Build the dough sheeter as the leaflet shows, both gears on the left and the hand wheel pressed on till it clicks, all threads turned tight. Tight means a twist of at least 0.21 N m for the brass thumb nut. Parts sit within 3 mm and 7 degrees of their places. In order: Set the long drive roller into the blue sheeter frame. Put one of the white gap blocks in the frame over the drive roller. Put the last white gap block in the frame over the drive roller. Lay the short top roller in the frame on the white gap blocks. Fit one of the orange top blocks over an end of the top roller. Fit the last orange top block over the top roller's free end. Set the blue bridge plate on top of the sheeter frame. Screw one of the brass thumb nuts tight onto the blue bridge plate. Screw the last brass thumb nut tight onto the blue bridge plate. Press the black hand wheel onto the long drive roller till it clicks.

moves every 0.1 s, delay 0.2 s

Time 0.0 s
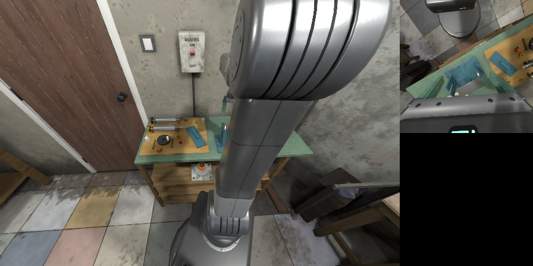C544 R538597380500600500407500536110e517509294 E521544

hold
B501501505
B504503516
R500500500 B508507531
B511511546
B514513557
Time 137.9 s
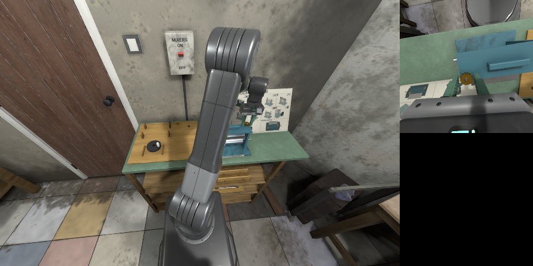C544 R564628401500600500405500468036e514523338 E495544

R499499499500449499500
R499499499500451499500
R499499499500459500500
R499499499500468500500
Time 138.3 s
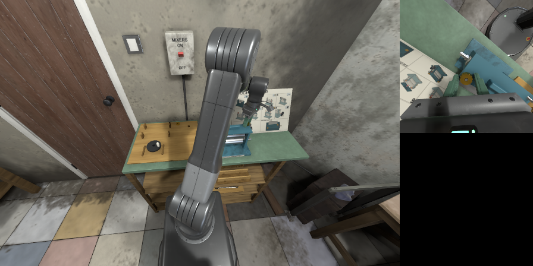C544 R564628401501600500447501415036e514523338 E495544

R500500499500476500500
R499500498500483500500
R499500498500491500500
hold
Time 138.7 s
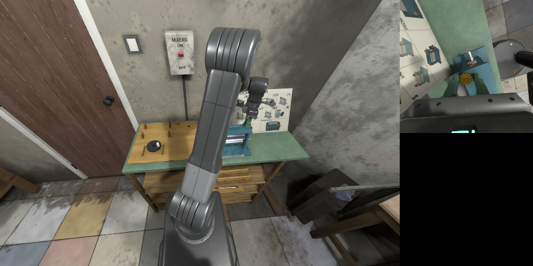C544 R564628401500600500489500401036e514523338 E495544

hold
R499499499500500500464
hold
hold
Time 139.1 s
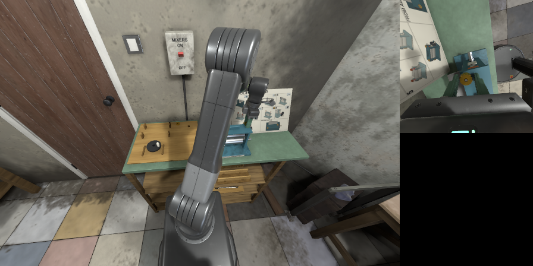C544 R564629401500600500494500400036e514523338 E495544

hold
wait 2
R499499499500511500500
R499499499500525500500
R499499499500537500500
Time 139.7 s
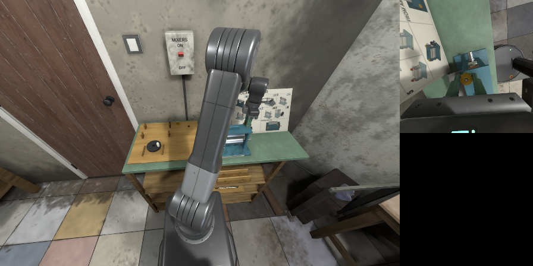C544 R564629401500600500492500400029e514523338 E495544

R499499498500545500500
R499499498500548500500
R499499498500549500500
R499499498500549500500
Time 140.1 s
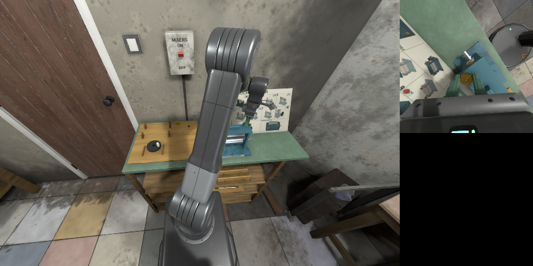C544 R564629401500600500438500422029e514523338 E495544

R499499498500549500500
R499499498500550500500
R499499498501550500500
R499499498501549500500
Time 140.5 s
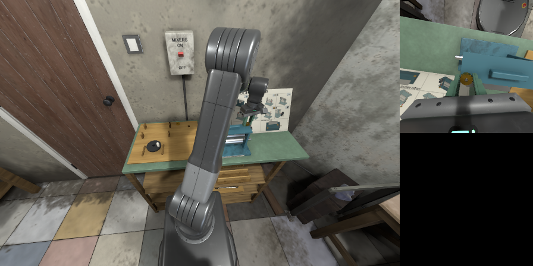C544 R564629401500600500400500495029e514523338 E495544

R499499498500549500500
R499499498500549500500
R499499498500550500500
R499499498500550501500
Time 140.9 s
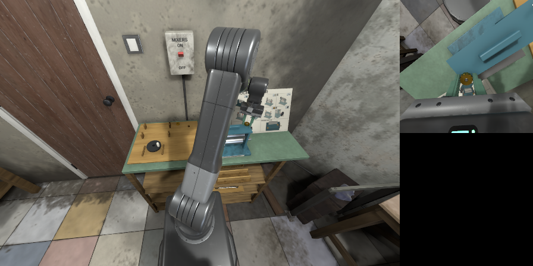C544 R564629401501600500423500564029e514523338 E495544

R499499498500548501500
R499499498500544500500
R499499499501539500500
R499499499501534500500
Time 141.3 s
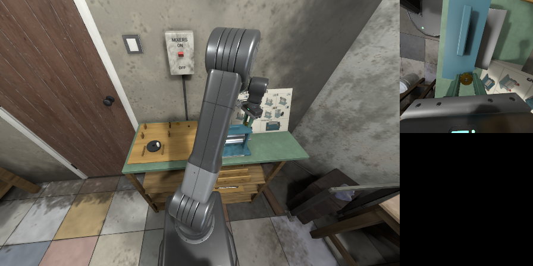C544 R564629401500600500477500597029e514523338 E495544

R499499499501532500500
R500499498500531500500
R500499498500528500500
R499499498500517500500
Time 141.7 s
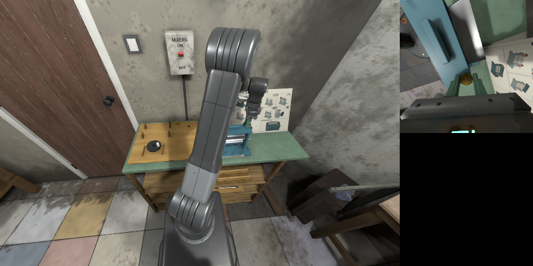C544 R564629401500600500533500594029e514523338 E495544

hold
hold
R498499499500507500500
R498499499500513500500
